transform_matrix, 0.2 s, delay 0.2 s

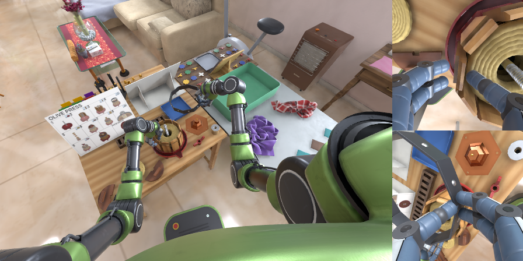R 639 -204 1102, 30 23 -92, -60 -71 -37, 0, tips 0 -7 145, 12 7 146, -12 7 146. L 569 79 940, -2 3 -100, 61 -79 -4, 20, tips 0 19 145, 12 -18 147, -12 -18 147. Base. Camera 100 -20 1757, 49 -14 -86, -28 -96 0
right matrix: 0.743 -0.598 0.301 0.639 -0.666 -0.709 0.233 -0.204 0.074 -0.373 -0.925 1.102; gripper: 0.000; thumb: 0.000 -0.007 0.145; index: 0.012 0.007 0.146; middle: -0.012 0.007 0.146
left matrix: 0.796 0.605 -0.024 0.569 0.606 -0.795 0.033 0.079 0.001 -0.041 -0.999 0.940; gripper: 0.020; thumb: 0.000 0.019 0.145; index: 0.012 -0.018 0.147; middle: -0.012 -0.018 0.147
base: 0.000 0.000 0.000

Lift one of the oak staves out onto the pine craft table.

right matrix: 0.742 -0.596 0.307 0.638 -0.666 -0.706 0.240 -0.204 0.074 -0.383 -0.921 1.104; thumb: 0.000 0.016 0.131; index: 0.012 -0.010 0.137; middle: -0.012 -0.010 0.137
left matrix: 0.795 0.606 -0.021 0.570 0.606 -0.795 0.032 0.079 0.003 -0.038 -0.999 0.922; gripper: 0.008; thumb: 0.000 0.013 0.146; index: 0.012 -0.010 0.147; middle: -0.012 -0.011 0.147
